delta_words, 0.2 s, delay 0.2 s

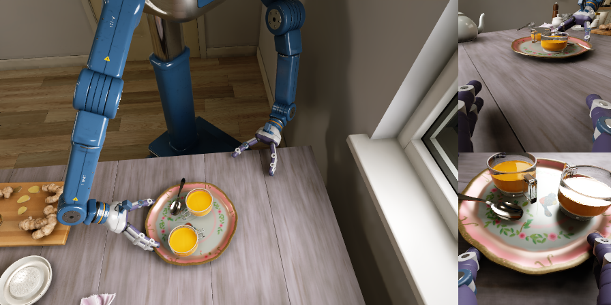R -235 863 392, 76 64 10, 18 -5 -98, 126, tips 0 -76 145, 12 74 147, -12 76 146. L 84 855 618, -51 29 -81, -83 7 55, 126, tips 0 75 145, 12 -74 147, -12 -74 147. Camera 880, 0 79 61, 100 0 0

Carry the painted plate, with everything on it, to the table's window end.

R right 67 up 1 away 17 ccw 9 tipright 1t500501500i500500500m500497502 L left 4 down 8 near 8 tipaway 0
